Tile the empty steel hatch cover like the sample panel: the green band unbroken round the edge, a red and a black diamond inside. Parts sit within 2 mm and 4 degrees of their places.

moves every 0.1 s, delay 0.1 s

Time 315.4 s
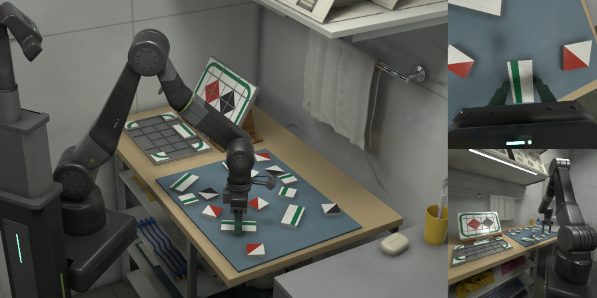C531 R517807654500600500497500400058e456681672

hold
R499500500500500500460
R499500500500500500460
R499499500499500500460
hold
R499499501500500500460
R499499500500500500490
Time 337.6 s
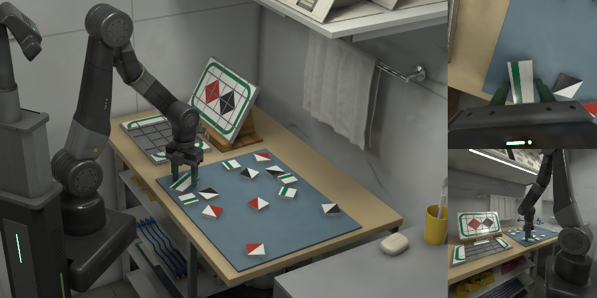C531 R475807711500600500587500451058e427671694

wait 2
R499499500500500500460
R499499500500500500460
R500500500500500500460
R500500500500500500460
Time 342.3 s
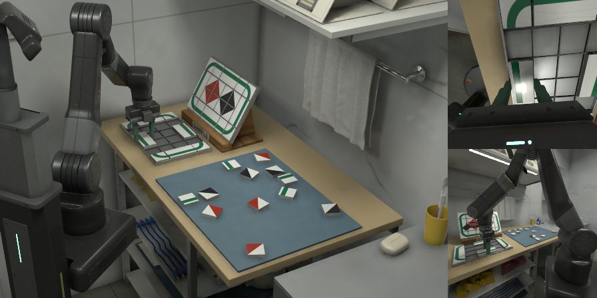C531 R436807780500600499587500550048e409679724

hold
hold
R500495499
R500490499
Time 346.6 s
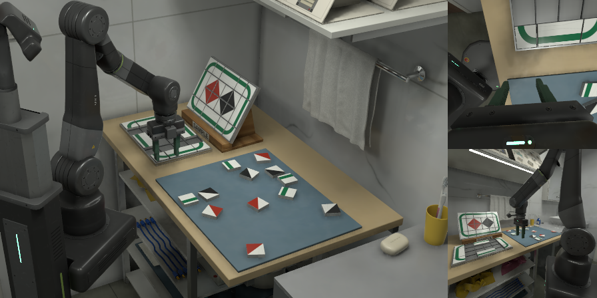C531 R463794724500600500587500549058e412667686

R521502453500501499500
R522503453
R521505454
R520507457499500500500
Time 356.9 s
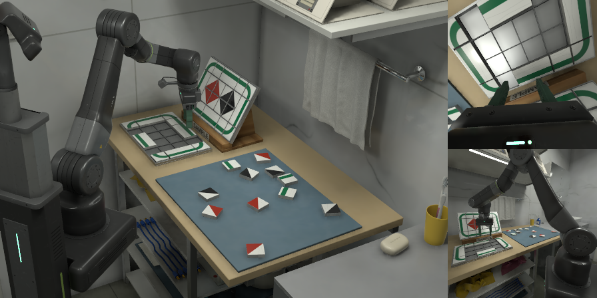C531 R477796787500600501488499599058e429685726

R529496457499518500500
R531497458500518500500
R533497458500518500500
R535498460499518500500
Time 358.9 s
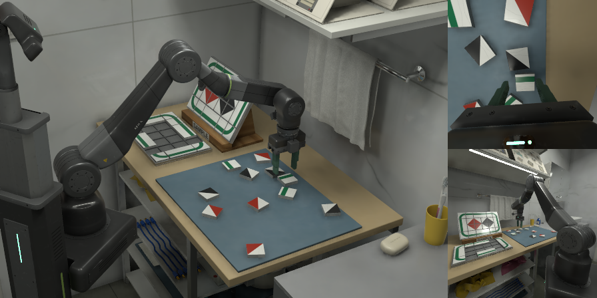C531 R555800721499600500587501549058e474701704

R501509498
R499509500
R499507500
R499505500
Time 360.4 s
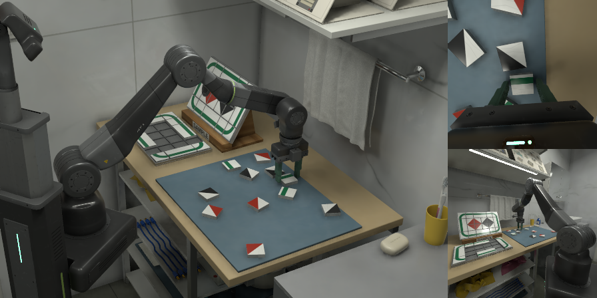C531 R557807720500600500589500546058e477704704

hold
R499499499500500500460
R499499499500500500460
R499499500500500500460
R499499500500500500460
R499499500500500500490
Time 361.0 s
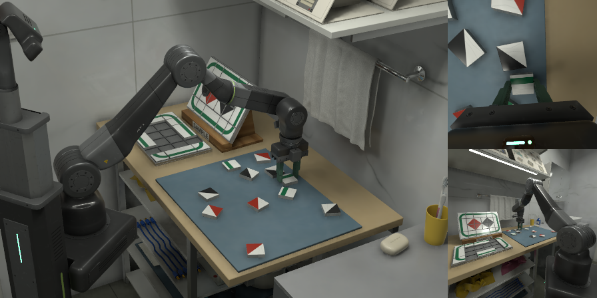C531 R557807720500600500589500546047e477704704

R499499500500500500490
R499494500500500500490
R499487499
R494481502500502499500
R484480508500507500500
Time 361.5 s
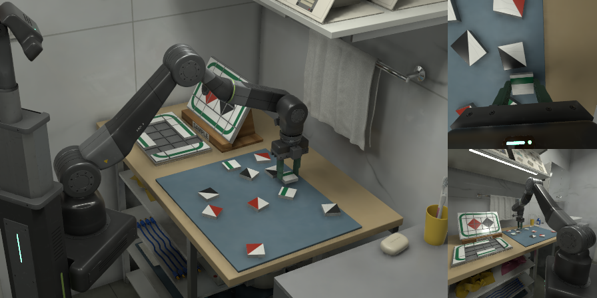C531 R556803720500600500589500545047e475702704

R474482515500512500500
R467487519500515500500
R463491521500517500500
R462493522500518500500
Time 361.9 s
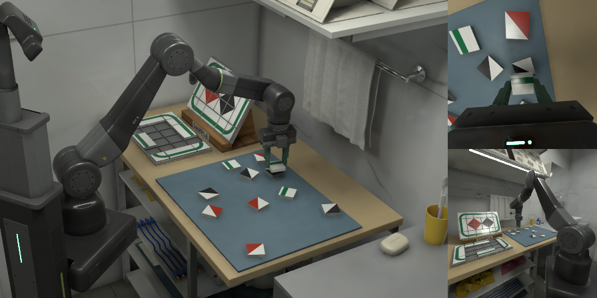C531 R543797728500600500597500526047e465694706

R462494522500518500500
R462495522500518500500
R463496523500518501500
R465497524501518501500
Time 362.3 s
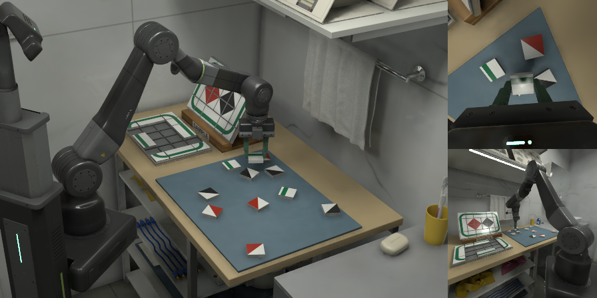C531 R529796736501600500600499502047e457689708

R466498524501518500500
R466498524500518500500
R466499525500518500500
R467499526500518500500
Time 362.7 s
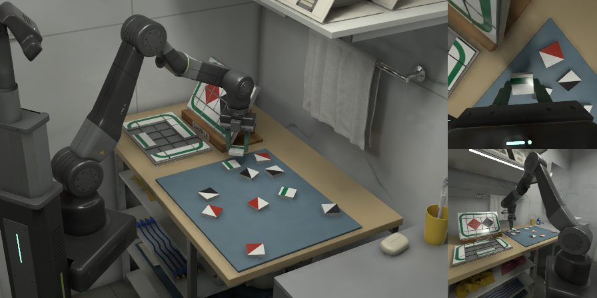C531 R515795746500600500597500475047e448685711

R469499526500518500500
R470500527501518500500
R471501527501518500500
R472501527500518501500
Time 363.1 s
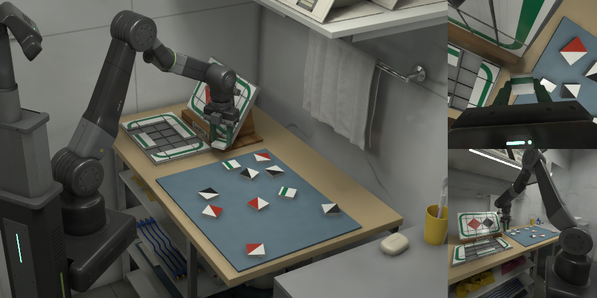C531 R502796758501600500587499450047e440683714

R473502528500518501500
R473503529501518500500
R474504528501518500500
R475505527500517500500
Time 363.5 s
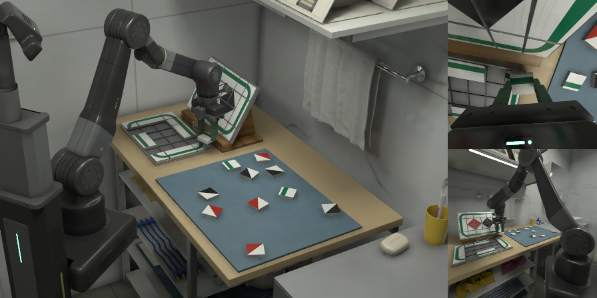C531 R489797771500600500568500427047e434683721

R478506525500516500500
R482507521501513500500
R487508515501510500500
R491509510500506500500
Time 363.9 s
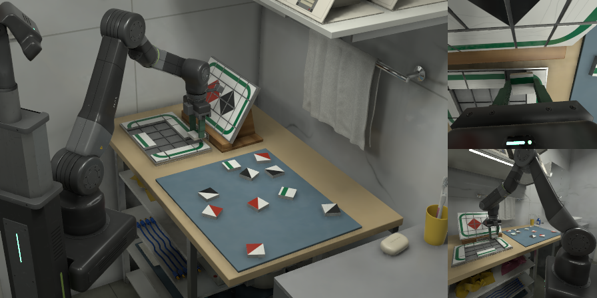C531 R481801780500600500552500415047e431685726

R495507505500503500500
R498503502
hold
hold
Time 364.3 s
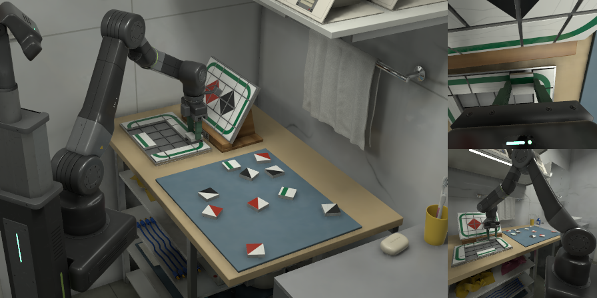C531 R480803782500600500550500413047e431686728

hold
hold
hold
R500499499
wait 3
R499502500
R499504500500500501500
R499505500
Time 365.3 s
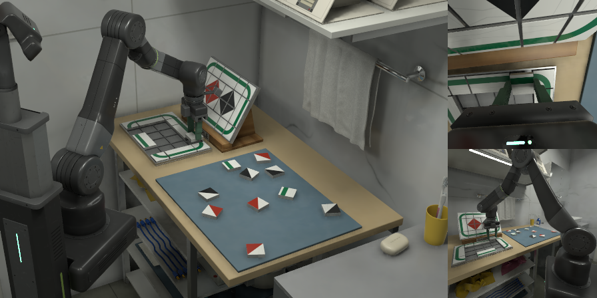C531 R480804782500600500550500413047e431687729

R500505500
R500505499
R500504499
R499502499
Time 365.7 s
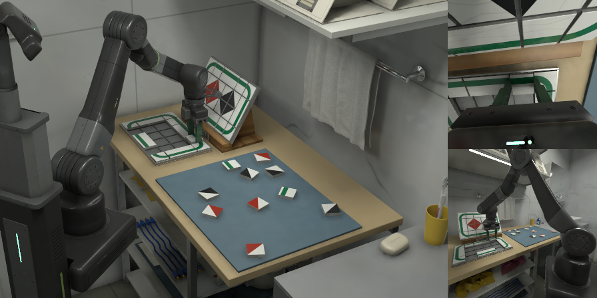C531 R480806782499600500550500413047e432688730

R499502499
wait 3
R499500500500500500511
hold
hold
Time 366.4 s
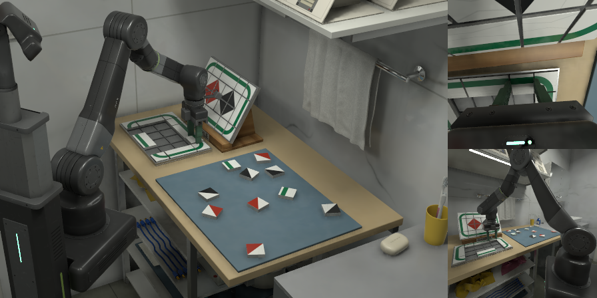C531 R480807782500600500550500413047e432688730

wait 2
R500500499
R500499499
R500492499
R502483497
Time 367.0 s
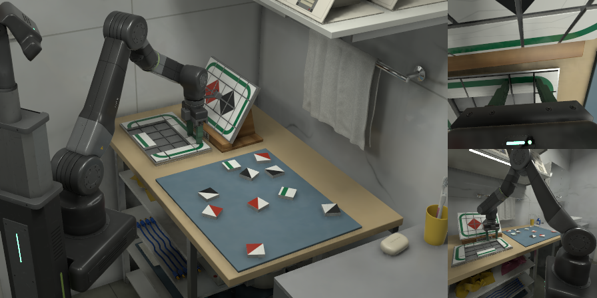C531 R480807782500600500550500413058e432688730

R509479488500497500500
R519481478500494500500
R528485467500492500500
R533488461500491500500
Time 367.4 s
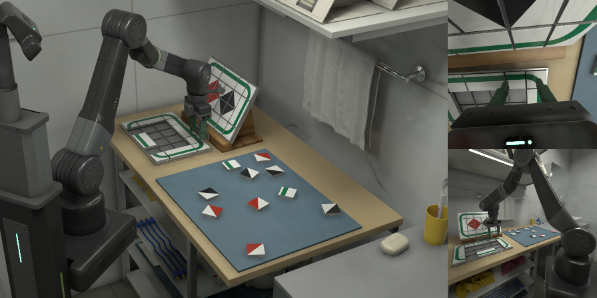C531 R484800778499600500553500415058e433685725

R536491458500490500500
R536493457500489500500
R537495457500489499500
R536496457500489499500
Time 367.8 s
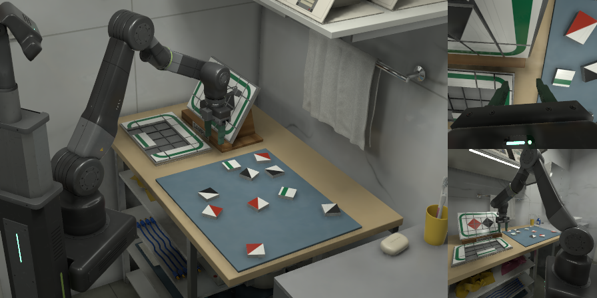C531 R501796758499600500567501426058e441683714

R536497457499490499500
R536497457499490499500
R536499457500489500500
R536500457500489500500
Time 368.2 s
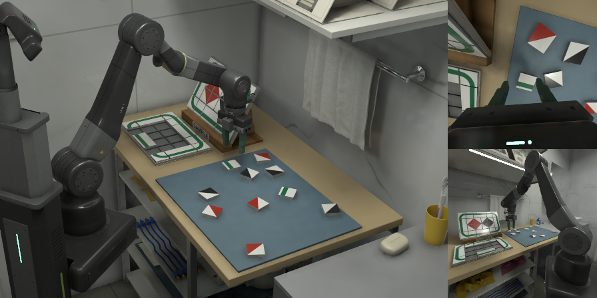C531 R516795743500600500576500435058e447684709

R536500458500490499500
R536500458500490499500
R536502457499489499500
R536504457499489499500
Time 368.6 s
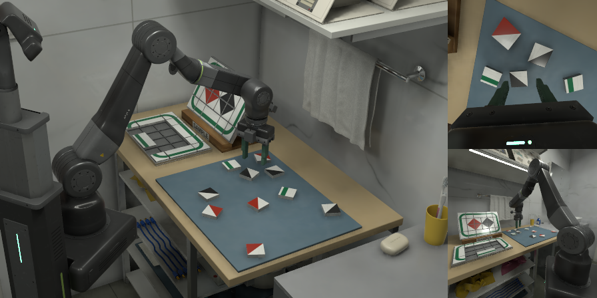C531 R534795723499600500587501450058e460688701

R534505459500490500500
R532507462500491500500
R528509467500492499500
R522509474500493499500
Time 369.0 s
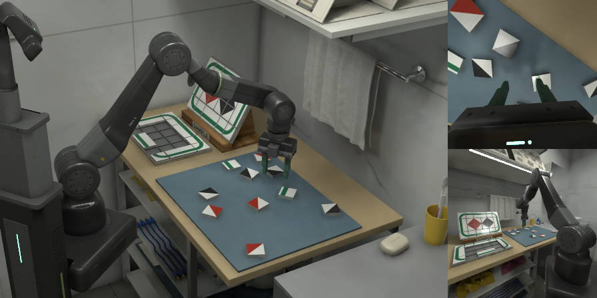C531 R550798706499600500593501464058e470695695

R514509483
R507510490500498500500
R502510496
R500510499
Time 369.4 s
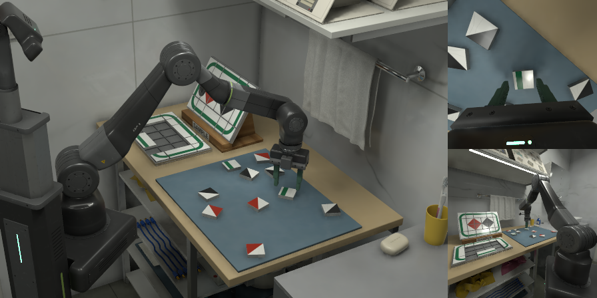C531 R555803700499600501595501469058e475699694

R499508500499500499500
R499507499
R499504500
R499503500
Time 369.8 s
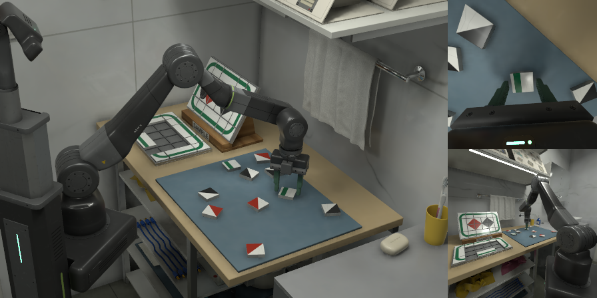C531 R555806700500600500595500469058e476700694

hold
hold
hold
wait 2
R498499500
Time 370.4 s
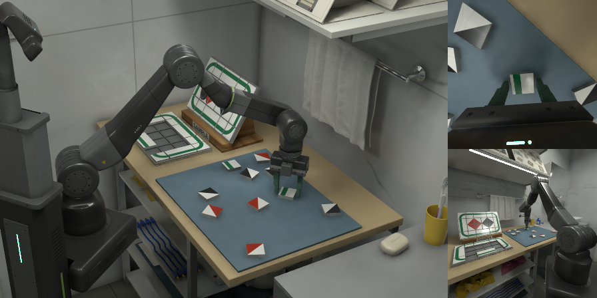C531 R555807700500600500595500469058e476700694

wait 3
R499499499500500500460
R499499499500500500460
R499499500500500500460
hold
R499499500500500500460
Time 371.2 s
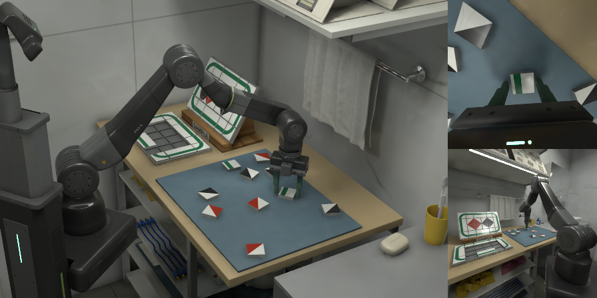C531 R555807700500600500595500469053e476700694

R499499499501500500490
R499494499501500500490
R499486500500500500490
R493481505500499500500
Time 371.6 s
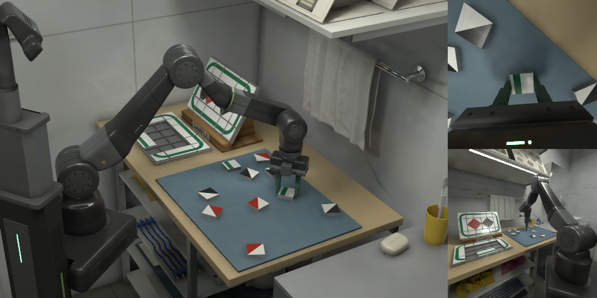C531 R555806700500600500595500469047e475699694

R482481513500497500500
R470484522500494500500
R460488530500492500500
R456491534500492500500
